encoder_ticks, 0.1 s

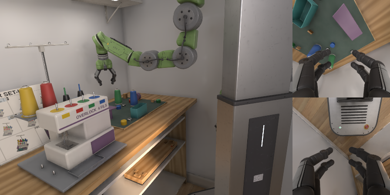R joints -28 -48 43 74 23 -82 -39, 229 -118 649, 0 0 -100, 0 100 0, 40, tips 18 -28 146, 18 28 147, -18 28 147, -18 -28 147. L joints 54 5 69 44 68 -138 -84, 433 580 1023, 30 -1 -95, -2 100 -1, 54, tips 18 35 147, 18 -35 147, -18 -35 147, -18 35 147. Torso joints 740. Base. Camera -758 586 1236, 94 -20 -27, -22 -97 -7
1728,1499,2541,2888,2313,1120,1609,40,18,-28,146,18,28,147,-18,28,147,-18,-28,147,2663,2110,2834,2551,2817,476,1093,54,18,35,147,18,-35,147,-18,-35,147,-18,35,147,740,0,0,2048

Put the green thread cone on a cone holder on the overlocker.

1728,1500,2541,2888,2313,1120,1609,40,18,-28,146,18,28,147,-18,28,147,-18,-28,147,2606,2184,2743,2535,2782,541,1026,55,18,35,147,18,-35,147,-18,-35,147,-18,35,147,741,0,0,2048
